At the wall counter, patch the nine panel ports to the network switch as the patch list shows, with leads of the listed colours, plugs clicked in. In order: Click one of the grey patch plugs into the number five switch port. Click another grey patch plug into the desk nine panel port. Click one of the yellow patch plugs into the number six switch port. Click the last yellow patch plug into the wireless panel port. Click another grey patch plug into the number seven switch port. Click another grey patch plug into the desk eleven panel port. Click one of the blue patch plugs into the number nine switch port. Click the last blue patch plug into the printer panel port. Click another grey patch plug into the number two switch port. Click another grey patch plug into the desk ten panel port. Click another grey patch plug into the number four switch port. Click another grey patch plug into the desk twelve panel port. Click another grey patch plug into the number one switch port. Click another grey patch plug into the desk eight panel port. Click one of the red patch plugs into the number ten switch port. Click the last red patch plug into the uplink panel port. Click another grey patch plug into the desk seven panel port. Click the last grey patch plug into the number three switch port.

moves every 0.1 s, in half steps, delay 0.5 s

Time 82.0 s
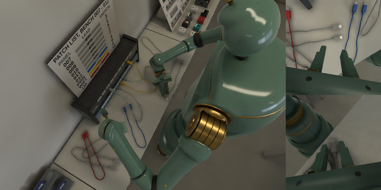C566 R537745358525570433406500465025e586697427 L469707295493597523596500529033e515687233

hold
hold
hold
hold
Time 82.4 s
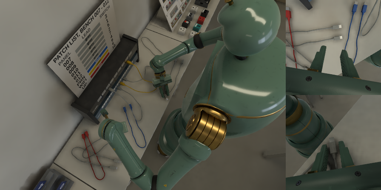C566 R537746357525570433406500465019e586698426 L469707295493597523596500529033e515687233

Re498496506
Re486482522
Re477468533
Re472460536
Re470458532
R502486501500504500500e477460533
R500454503500512500500e496462538
